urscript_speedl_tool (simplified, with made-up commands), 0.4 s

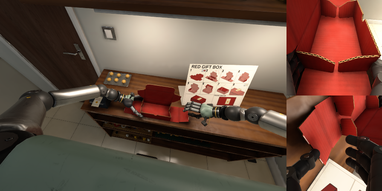R 294 634 319, -65 66 39, -57 -75 33, 45, tips 0 -35 145, 23 28 147, 0 28 146, -23 28 146. L -2 674 374, 89 43 -16, -18 1 -98, 116, tips 0 73 145, 23 -62 149, 0 -61 147, -23 -61 147. Base. Head 11 55. Camera 706, 0 82 57, 100 0 0

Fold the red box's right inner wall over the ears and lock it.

right: speedl(in_tool([0.029, 0.125, -0.011, -0.36, 0.00, -0.01]), a=5)
right: rq_move(178)
right: set_thumb([0.000, 0.010, -0.002])
right: set_index([0.000, 0.000, 0.000])
right: set_middle([0.000, 0.000, 0.000])
right: set_ring([0.000, 0.000, 0.000])
left: speedl(in_tool([0.000, 0.000, 0.000, 0.00, 0.00, 0.00]), a=5)
left: rq_move(50)
left: set_thumb([0.000, 0.000, 0.000])
left: set_index([0.000, 0.000, 0.000])
left: set_middle([0.000, 0.000, 0.000])
left: set_ring([0.000, 0.000, 0.000])
set_base([0.000, 0.000, 0.000])
set_head([0.00, 0.00])
